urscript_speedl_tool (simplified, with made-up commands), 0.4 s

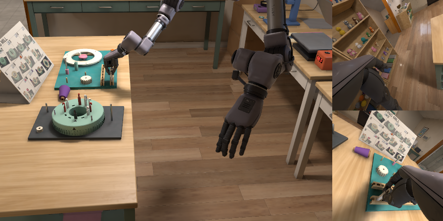R -262 864 1670, -5 100 0, -94 -5 32, 0, tips 14 39 124, 21 54 125, 5 44 66, -12 41 58, -27 39 53. L 206 620 802, 0 100 0, 62 0 78, 96, tips 15 12 123, 26 -105 124, 5 -106 125, -16 -106 122, -40 -102 103. Base. Camera 947, 2 55 84, 100 -3 0

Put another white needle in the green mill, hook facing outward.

right: speedl(in_tool([0.134, 0.042, -0.091, 0.17, 0.06, -0.64]), a=5)
right: rq_move(255)
right: set_thumb([0.000, 0.000, 0.000])
right: set_index([0.000, 0.000, 0.000])
right: set_middle([0.000, 0.003, -0.008])
right: set_ring([0.000, 0.003, -0.004])
right: set_little([-0.001, 0.003, -0.004])
left: speedl(in_tool([0.000, 0.000, 0.000, 0.00, 0.00, 0.00]), a=5)
left: rq_move(0)
left: set_thumb([0.000, 0.000, 0.000])
left: set_index([0.000, 0.000, 0.000])
left: set_middle([0.000, 0.000, 0.000])
left: set_ring([0.000, 0.000, 0.000])
left: set_little([0.000, 0.000, 0.000])
set_base([0.000, 0.000, 0.000])
